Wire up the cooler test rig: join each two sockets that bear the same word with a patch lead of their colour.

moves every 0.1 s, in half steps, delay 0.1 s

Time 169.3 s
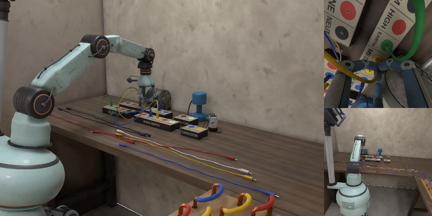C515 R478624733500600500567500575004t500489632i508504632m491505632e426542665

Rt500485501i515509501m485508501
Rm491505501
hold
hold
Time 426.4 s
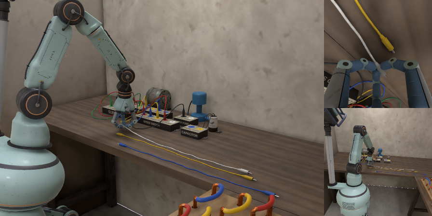C515 R456634655493599508404491527008t500488630i512507631m490501630e409505626

hold
hold
hold
R504480499m510501494
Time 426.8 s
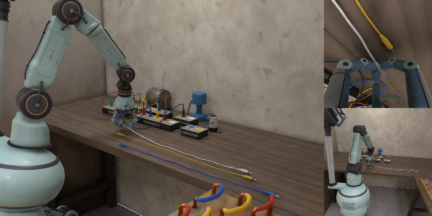C515 R456633655493599508404491527008t500488630i512507631m490501630e409505626

R508456497
R515432496496500501500
R519418497490500503500
R525410495481500503500
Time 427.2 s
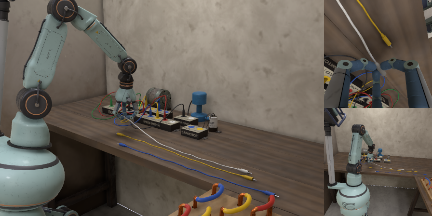C515 R458621655492600506404491527008t500488630i512507631m490501630e404502623

R535406495475502503500
R554418491472504500500
R573430486468506498500i489492492
R585456481463508493500
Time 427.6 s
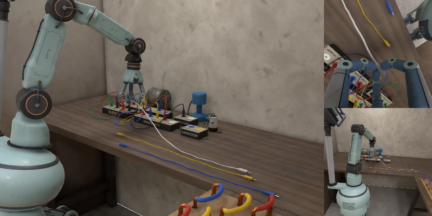C515 R468602652492599488405496531008t500488630i512507631m490501630e403502623

R596474481460510484500m510501495
R601488484459512478500
R603494488459512472500
R601500502460512466500
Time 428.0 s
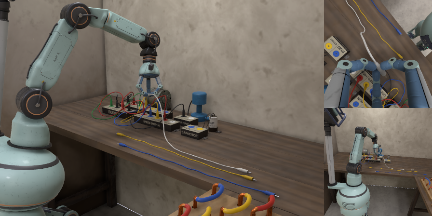C515 R489596648501592460409517537008t500488630i512507631m490501630e415509630

R598504520463512463500t500504497
R587514542467512459500m510502494
R573530558472512456500
R549560553474510456500
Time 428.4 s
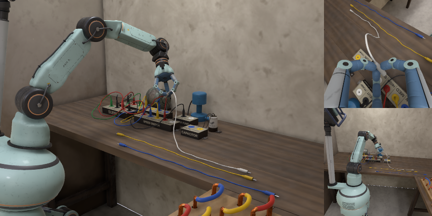C515 R509597653519576437422550537008t500488629i512507631m490501630e428523641

R529588536479508461500
R514590518488504472500
R505584507494500485500
R500564500497500494500t500504498
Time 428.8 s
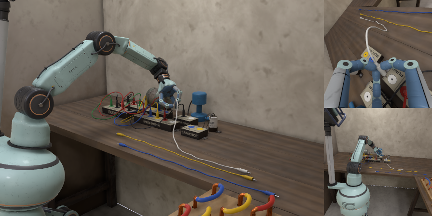C515 R515614659532561427439572533008t500488629i512507631m490502630e435538653

R500544500500500498500
R500522500t500506497i487492492m511498493
R500508500
R500502500
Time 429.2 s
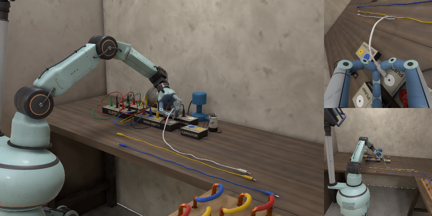C515 R515622659533560427440573533008t500488630i512507631m490501630e436542655

hold
Ri487491491
hold
hold
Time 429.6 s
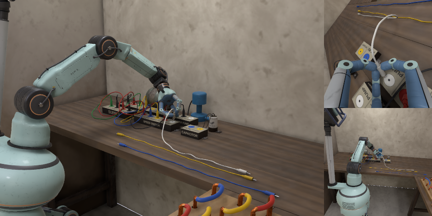C515 R515622659533560427440573533007t500489630i511508632m490500630e437543655

R500504502497492510500
R497506504494486515500
R500508500494490511500
R503508494
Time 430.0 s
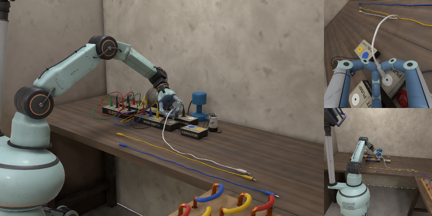C515 R515623660533560427433569527007t500489630i511508632m490500630e436543655

R504508488
R502506488
R501504494
hold
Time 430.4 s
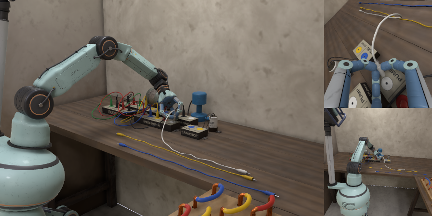C515 R515624658533560427432569526007t500489630i511508632m490500630e437543655

hold
hold
hold
R503502496
R503504494
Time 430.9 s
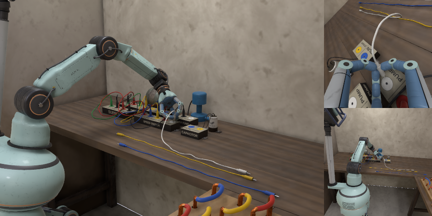C515 R515624658533560427432569527007t500489630i511508632m490500630e437543655

R501504494
hold
hold
hold
